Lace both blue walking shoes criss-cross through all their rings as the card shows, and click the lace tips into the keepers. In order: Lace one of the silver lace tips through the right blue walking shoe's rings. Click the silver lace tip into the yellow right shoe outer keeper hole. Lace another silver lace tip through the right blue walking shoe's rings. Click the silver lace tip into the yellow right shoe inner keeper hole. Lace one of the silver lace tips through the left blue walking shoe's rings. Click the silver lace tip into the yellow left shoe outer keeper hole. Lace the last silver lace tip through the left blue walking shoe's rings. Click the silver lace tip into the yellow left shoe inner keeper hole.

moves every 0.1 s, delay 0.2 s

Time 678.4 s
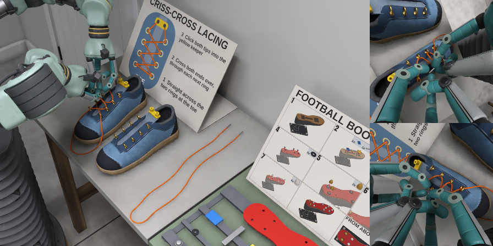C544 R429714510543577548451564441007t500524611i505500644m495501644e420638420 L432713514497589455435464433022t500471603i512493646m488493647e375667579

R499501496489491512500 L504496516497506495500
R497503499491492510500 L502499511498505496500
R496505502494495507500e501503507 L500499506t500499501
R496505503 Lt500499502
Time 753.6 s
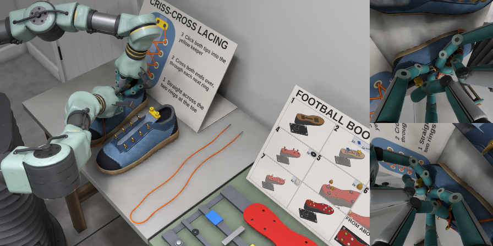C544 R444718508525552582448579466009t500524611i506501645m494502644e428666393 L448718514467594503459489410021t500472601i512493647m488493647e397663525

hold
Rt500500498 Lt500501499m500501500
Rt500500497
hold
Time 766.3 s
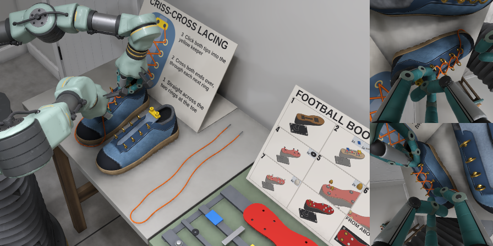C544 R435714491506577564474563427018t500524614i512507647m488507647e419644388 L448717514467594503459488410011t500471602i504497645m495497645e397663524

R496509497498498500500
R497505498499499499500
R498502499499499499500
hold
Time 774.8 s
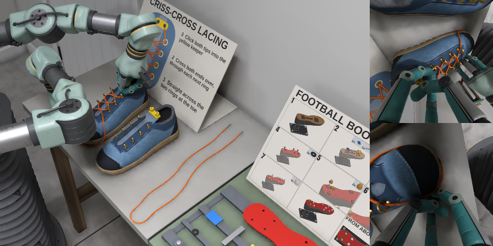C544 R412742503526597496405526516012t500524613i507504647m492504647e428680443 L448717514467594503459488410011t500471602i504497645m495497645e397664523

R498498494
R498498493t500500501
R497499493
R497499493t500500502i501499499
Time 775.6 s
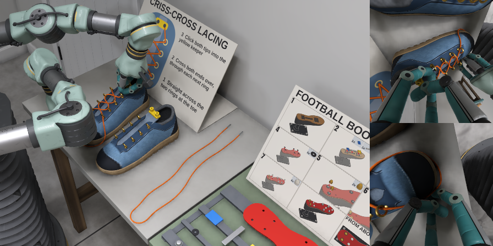C544 R411741500526597496405526516012t500524613i507504646m492504647e428680441 L448717514467594503459488410011t500471602i504497645m495497645e397664523

R498499493501497500500i500499501
R498499493500494500500i500499502
R498499493500491500500
R499499492500488500500t500500501
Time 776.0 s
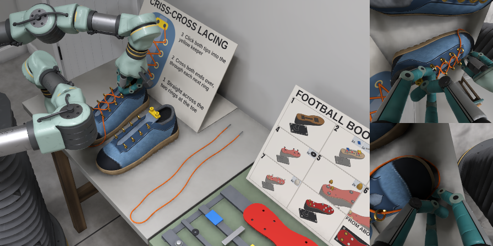C544 R411741497526597496405526516012t500524611i507504646m492504647e429680438 L448717514467594503459488410011t500471602i504497645m495497645e397664523

R499499492500487500500i500499500
R500498493500487500500t500500502i500499499
R499498494500489500500i500499497
Ri502500498
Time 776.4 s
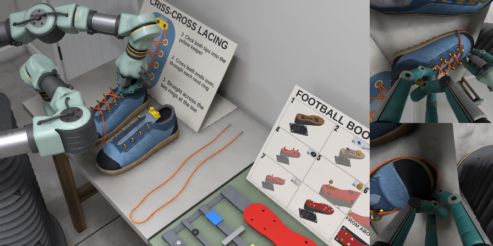C544 R410741495526597499404526505012t500524612i507504648m492504647e430680435 L448717514467594503459488410011t500471602i504497645m495497645e397664523

Rt500500498i502500498
R499499500i501500500
Ri499500501
hold
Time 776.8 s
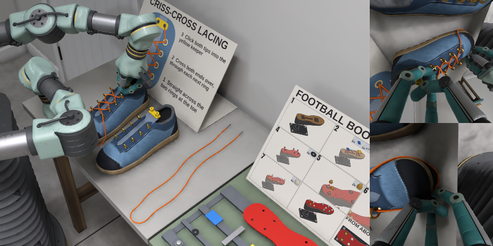C544 R410741493526597502404526494012t500524613i508504645m492504647e430679432 L448717514467594503459488410011t500471602i504497645m495497645e397664523

hold
Rt500500501
R499499500500499500500i498500500
R499499498500495499500t500500502
R500499497499491499500
R500499494499486499500i499500500e502501489
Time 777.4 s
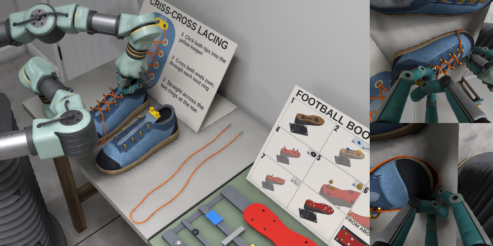C544 R410741493526597502404526494012t500524612i507504647m492504647e430679432 L448717514467594503459488410011t500471602i504497645m495497645e397664523

R501499493499482500500t500500498i500499500e503501484
R501499491500480500500i501499500e503501480
R502498491500479500500e503502479
R502498490500481500500i501499499e503501478
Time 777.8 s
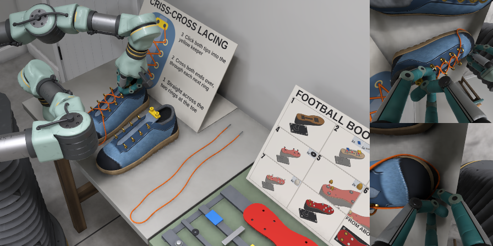C544 R411741492526596505405526481012t500524613i506505647m492504647e431679430 L448717514467594503459488410011t500471602i504497645m495497645e397664523

R503498491500482500500i502498499
R503498491500483500500
R504498491500482500500t500500501
R505498492500482500500t500500502i501498500
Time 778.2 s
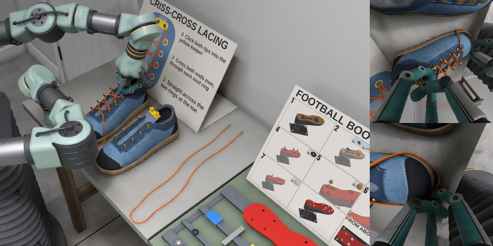C544 R412741489524597511413526458012t500524611i507504646m492504647e432679423 L448717514467594503459488410011t500471602i504497645m495497645e397663524

R505498492500480500500i499500500
R505498493500480500500i499501501
R505498493500479500500t500500498i499501501
R506499494500479500500m502499499
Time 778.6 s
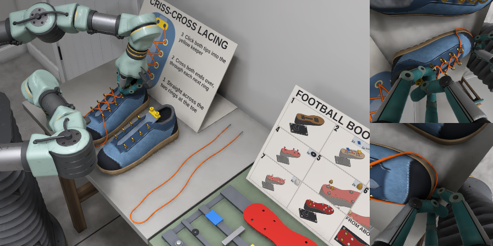C544 R413741486520597516424526440012t500524613i508503646m492505647e432678416 L448717514467594503459488410011t500471602i504497645m495497645e397663524

R506499494500478500500m503498498
R507498494500479500500m501499499
R506498495500480500500
R506498496500483500500t500500501
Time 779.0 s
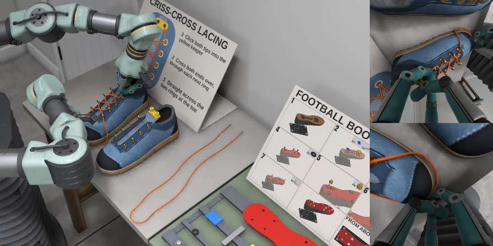C544 R415741484516597520441526423011t500524611i507504647m493504646e432678409 L448717514467594503459488410011t500471602i504497645m495497645e397663524

R505498497500486499500
Rt500500502
Ri500499499
R500499500500499500500i500498499m501500500
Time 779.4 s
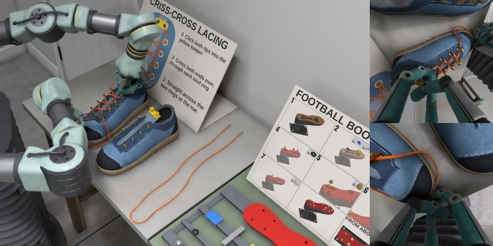C544 R417741483512597523456526414012t500524612i507505647m493504646e431678403 L448717514467594503459488410011t500471602i504497645m495497645e397663524

Rt500500498i500499499
Ri500499500
Ri500498500
Ri500499500
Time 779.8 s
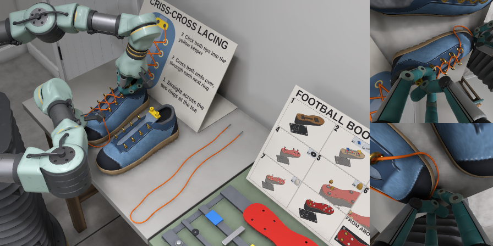C544 R418741483511597523459526413012t500524611i507505647m493504647e431677402 L448717514467594503459488410011t500471602i504497645m495497645e397663524

hold
Rt500500501i500498500 L497498500502501499500
L497498499506503498500
Rt500500502i499497499 L497497498511505496500
L497496497515506494500
Ri499497498 L498495497518506493500
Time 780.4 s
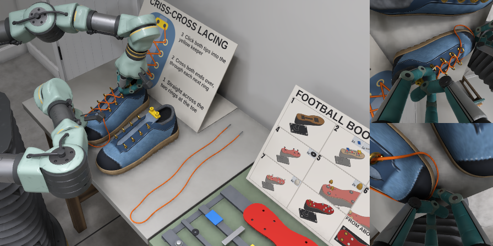C544 R418741483511597523459526413012t500524612i507504647m493504647e431677402 L448717514468595507457492410011t500471602i504497645m495497645e397663523

Rt500500498 L498495498520505492500
L498496498521503491500
L497496498521502491500
R499498501i499498500 L499496498519503492500
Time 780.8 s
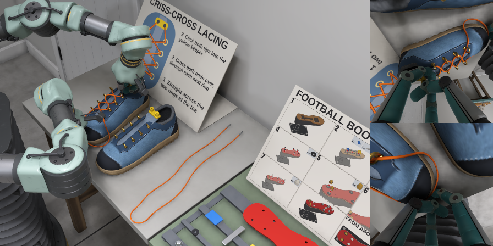C544 R418741482511597523459526413011t500524612i507504646m493504647e431677402 L449716513477593528452514414011t500471602i504497645m495497645e396657522

L501495498515505494500
Rt500500501i499498500 L504496497512508497500
L505497497509509500500e503510481
Rt500500502 L507497497507510502500e504515482
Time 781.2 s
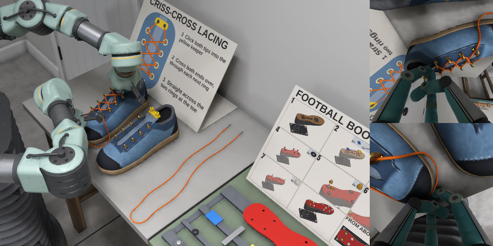C544 R418741482511597523459526413011t500524611i507504647m492504647e431677402 L449715513486587548450536421011t500471602i504497645m495497645e395654518

L508497497505510503500e504516483
Ri499498499 L506494497504509503500
Rt500500498 L503491497502507502500
Ri499498498 L500486499501505500500
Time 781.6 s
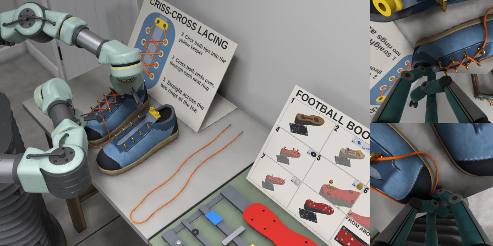C544 R418740482511597523459526413011t500524613i507504647m492504647e431677402 L452714512491582556441541430011t500471602i504497645m495497645e395656512

L499483501499504499500
L499482504498504497500
L500481506497504496500
L502480508496504495500
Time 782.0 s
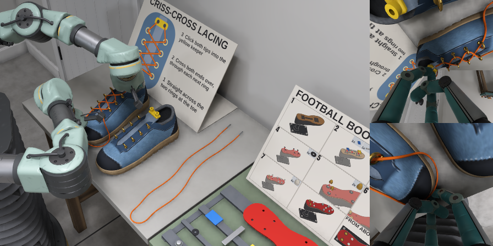C544 R418741483511597523459526413011t500524611i507504646m492504647e431677402 L453710511494582557437541434011t500471602i504497645m495497645e395655511

Rt500500501i499497499 L502480508495505494500
Rt500500502i499497500 L503480508495505494500
Rt500499502 L502480508495506494500
Ri498497500 L502481508496505495500
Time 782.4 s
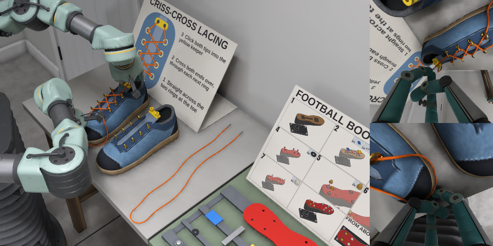C544 R418741483511597523459526413012t500524612i507504646m493504647e431677402 L455704513501585553436542436011t500471602i504497645m495498645e393649516

Rt500500498 L502483507497504495500
Ri498499500 L502487505498503496500
Rt500500498i498500499 L500492503
Ri498501498 L499496502499501499500
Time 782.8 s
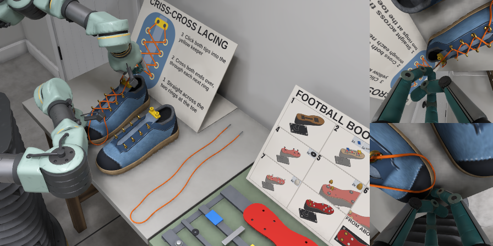C544 R418741483511597523459526413011t500524613i507503647m493504647e431677402 L456699515508586550435542437010t500471602i505498644m495498645e391644523

Ri499502498
Rt500500501i500501499
hold
Rt500500502
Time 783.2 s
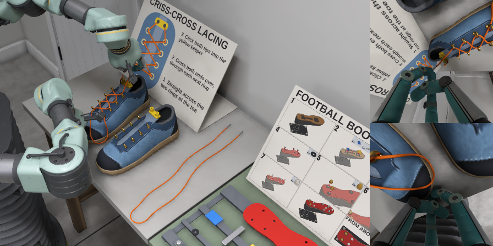C544 R418740483511597523459526413011t500524611i507504646m493504647e431677402 L457697516511587548435543438010t500471602i505498644m495498645e390643525

Rt500500502
Rt500500501
Rt500500498
L499499501
L500499501
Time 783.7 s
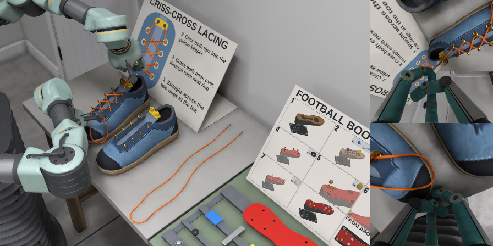C544 R418741483511597523459526413011t500524613i507504646m493504647e431677402 L457697516511587548435543438010t500471602i505498644m495498645e390643525

hold
hold
Rt500500501 L499499501
hold
Rt500500502
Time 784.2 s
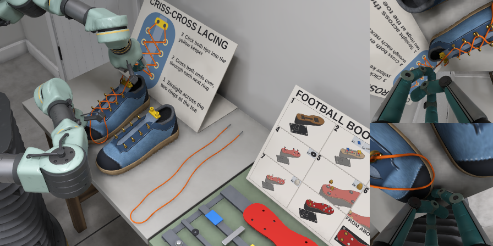C544 R418741483511597523459526413011t500524611i507504646m493504647e431677402 L457697516511587548435543438010t500471602i505498644m495498645e390643524

Rt500500502
R498498500t500500501 L499496502500501499500
R498497498t500500498 L499493503499502498500
R498490496501499500500t500500497 L501487505497503496500
R499482495502499500500 L502482508496505495500
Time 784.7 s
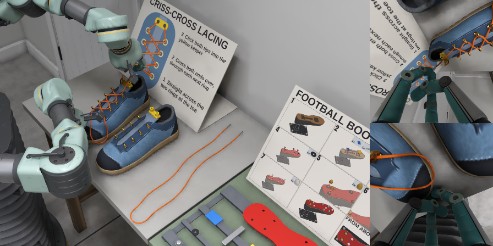C544 R418740483511597523459526413011t500524613i507504646m493504647e431677402 L458697516511587548434543438010t500471602i505498644m495498645e390643524

R501469496504498499500 L504477510495506493500
R505459497507497499500 L504475511495507493500
R511453500511495498500t500500501 L504473511495508492500
R516453502514494498500t500500502 L505474511495508492500
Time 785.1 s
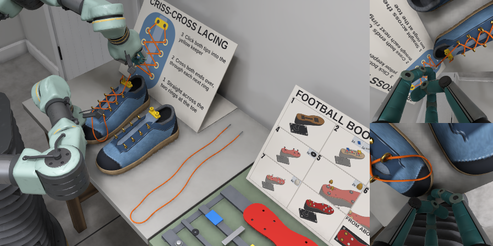C544 R418734481511596526460529413011t500524610i507504646m493504647e430675399 L459691518519588544434544440010t500471602i505498644m495498645e388640529

R521456505517493497500t500500502 L505473511494507492500
R525460507519492496500t500500502 L505474511494507492500e492498522
R529463509520492496500t500500501 L505474512495506493500e494499518
R531465510520492495500t500500498 L506474511497505495500
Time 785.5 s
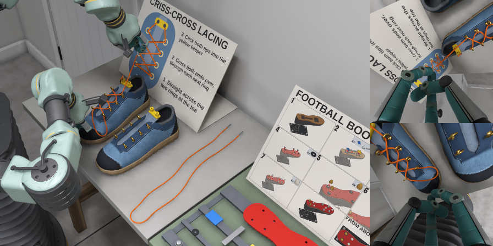C544 R424719482512590542467544416011t500524612i507504646m493504647e428671390 L462683522530588536433547443010t500471602i505498644m495498645e384636537

R532467511520492495500 L506474511
R532470511521493495500 L506475510499501498500
R532473511521493494500 L506476509
R531476510521493494500 L505478508500500499500
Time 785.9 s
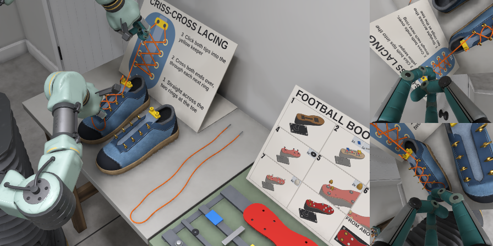C544 R434707486511577563478563426011t500524611i507504646m493504647e425675381 L464675525537588531432548444010t500471602i505498644m495498645e382635542

R530479510521493494500t500500501 L504480507
R528483510520494494500 L503483506
R526486509519495494500t500500502 L502487505
R522489509516496494500t500500502 L501491504
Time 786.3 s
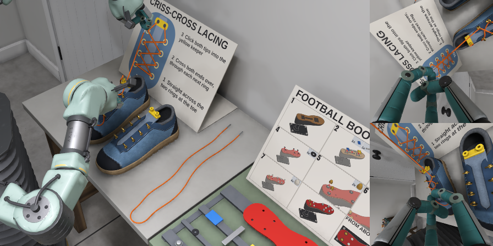C544 R445699490509560580488580442011t500524611i507504646m493504647e424683378 L467668527538587531432548444010t500471602i505498644m495498645e382633539

R517492507512497496500t500500501
R511495505508499497500t500500498
R506497503
Rt500500498
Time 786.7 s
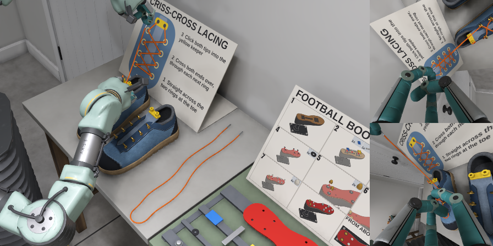C544 R453696493509544589495590456011t500524613i507504646m493504647e424690377 L468665528538587531432548444010t500471602i505498644m495498645e382632536

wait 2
Rt500500501
hold
Rt500500502 L499497502
Rt500500502 L500494502
L502490504
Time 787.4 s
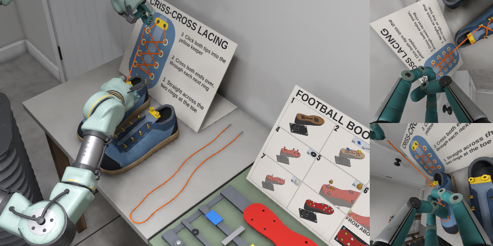C544 R454696493509542590496591458011t500524611i507504646m493504647e424692378 L468665528538587531433549444010t500471602i505498644m495498645e382632536

Rt500500498 L503487504
L503486505
L502488504
L501490504
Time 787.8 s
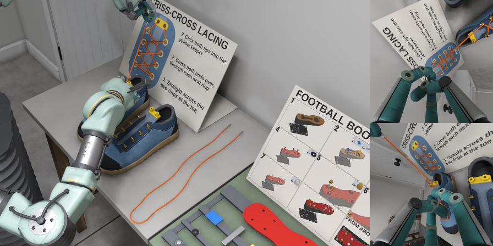C544 R454696493509542590496591458011t500524613i507504646m493504647e424692378 L469663529538587531433548444010t500471602i505498644m495498645e383632533

L500493503
Rt500500501 Lt500501499i497501498m504501497
Li495502496m506502495
Rt500500502 Li493503494m508502494
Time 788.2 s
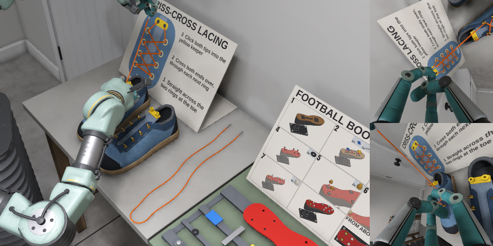C544 R454696493509542590496591458011t500524611i507504646m493504647e424692378 L470660530538587531432548444010t500471602i505498644m495498645e384633529

Rt500500502 Lt500500501i491503493m511502492
Rt500500501 Li488502493m514501492
Rt500500498 Li486501493m516500491
hold
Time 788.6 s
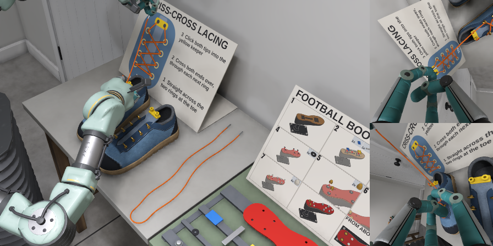C544 R454696493509542590496591458011t500524613i507504646m493504647e424692378 L470659530538587531432549444010t500472602i505499643m495500643e384633529

hold
L497499500
hold
Rt500500501
hold
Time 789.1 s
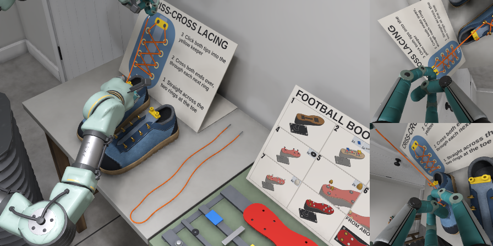C544 R454696493509542590496591458011t500524611i507504646m493504647e424692378 L470659530538587531433549444010t500472602i505498643m495499644e384633529

Rt500500502
Rt500500502
Rt500500501
Rt500493508i505503500m496503500
Rt500484519
Rt500484517
Rt500484514m498501500
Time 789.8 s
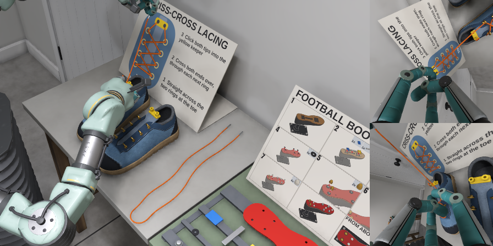C544 R454696493509542590496591458011t500524614i507504646m493504647e424692378 L470659530538587531433549444010t500472602i505498643m495499644e384633529

Rt500484510
Rt500487508
Rt500491505
hold
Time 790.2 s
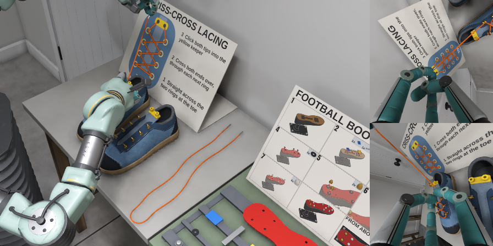C544 R454696493509542590496591458003t500502636i512507646m488507647e424692378 L470659530538587531433549444010t500472602i505498643m495499644e384633528

Rt500496503
Rt500493506
hold
hold
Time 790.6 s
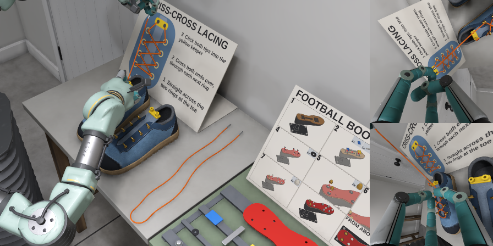C544 R454696493509542590496591458007t500492641i512507646m488507647e424692378 L470659530538587531433549444010t500472602i505498643m495499644e384633528

hold
L497499501
L498498502
L498496502
L499495502
L500497501499500500500
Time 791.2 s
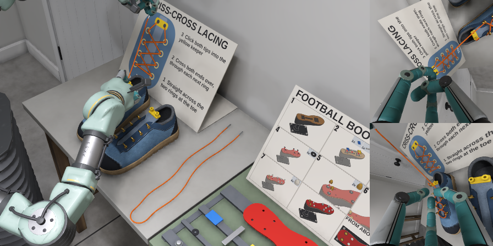C544 R454696493509542590496591458011t500486647i512507646m488507647e424692378 L470659530538587531432549444010t500472602i505498643m495499644e384633528

L501501500497499500500
L504510497493498500500
L506518495488496500500
L506525493483494500500
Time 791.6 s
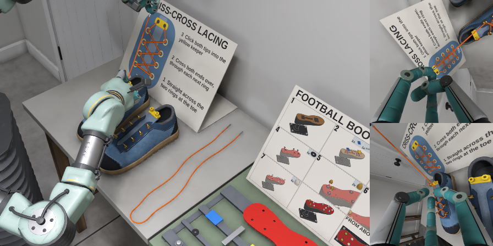C544 R454696493509542590496591458011t500486647i512507646m488507647e424692378 L471658530537588530433548444010t500472602i505498643m495499644e385634525

L504527492480493500500
L501528492478492501500
L498528492477492502500
L496528492477492503500
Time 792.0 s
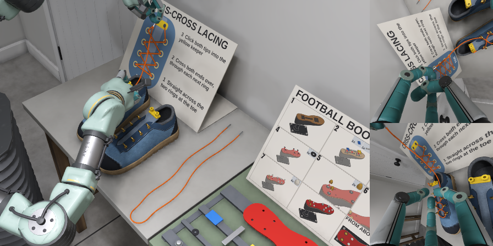C544 R454696493509542590496591458011t500486647i512507646m488507647e424692378 L474665528536592517436537433010t500472602i505498643m495499644e388639524

L494528491477492504500
L492528492478492504500
L490528492478492505500
L488527493478492506500
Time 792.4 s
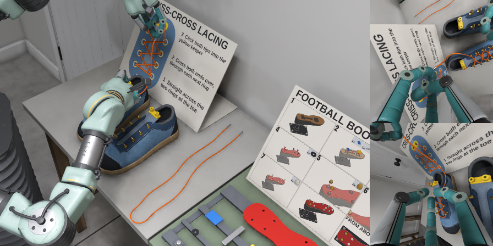C544 R454696493509542590496591458011t500486647i512507646m488507647e424692378 L474675524532595496442516420010t500472602i505498643m495499644e389643534

L487526493478492507500
L486525493478492508500
L485524493478492509500
L483522494478492510500
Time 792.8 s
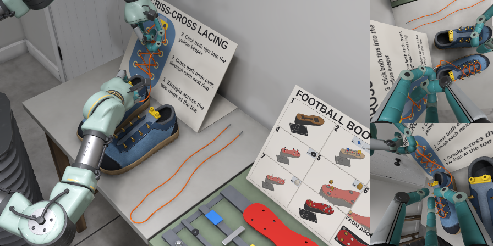C544 R454696493509542590496591458011t500486647i512507646m488507647e424692378 L471684521527593475450492414010t500472602i505498643m495499644e388650547

L482521496479492510500
L481519497479493511500
L480517498480494511500
L480513498482495511500
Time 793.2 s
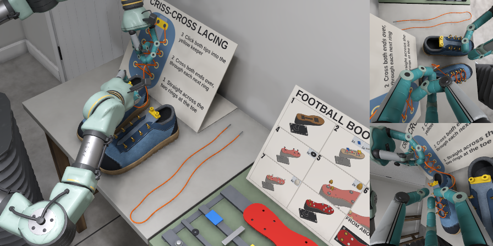C544 R454696493509542590496591458011t500486647i512507646m488507647e424692378 L466692518520587455460465415010t500472602i505498643m495499644e387659557

R499498502 L479510499484495510500
R499498505 L480507499488496508500
R499498509 L482505500492498505500
R499499514 L486502500
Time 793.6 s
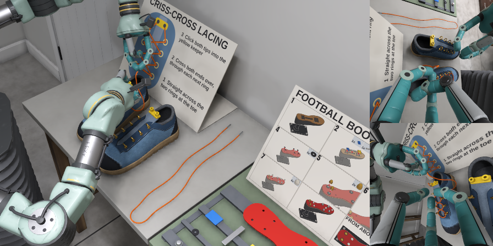C544 R454696493509542590496591458011t500486647i512507646m488507647e424692378 L460697517513578439472444422010t500472602i505498643m495499644e385668566

R500498518500499500500 L491501500498500501500
R500498520e508497521 L495500500499500501500
R500498520e507497519 L497499500
R500498517
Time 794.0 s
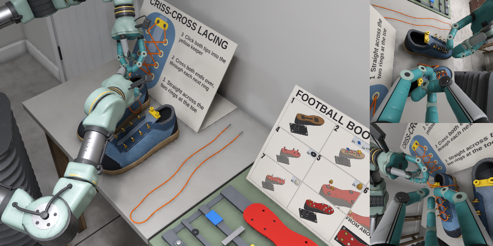C544 R454695497509542590496591458011t500486647i512507646m488507647e425692381 L456699517511574434476437426010t500472602i505498643m495499644e382672571

R500498512
R499498507
hold
hold
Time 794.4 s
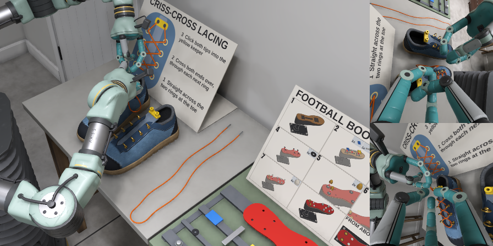C544 R455695503508542590496591458011t500486647i512507646m488507647e427691386 L455699517510574433476437426010t500472602i505498643m495499644e382672571

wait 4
L499499499
hold
L499498499
hold
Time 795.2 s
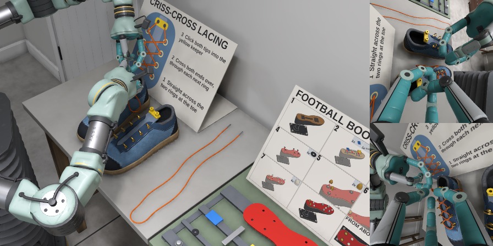C544 R455695504508542590496591458011t500486647i512507646m488507647e428691387 L455699517510574433476437426010t500472602i505498643m495499644e382672571

hold
hold
hold
hold
R499499501500502503500
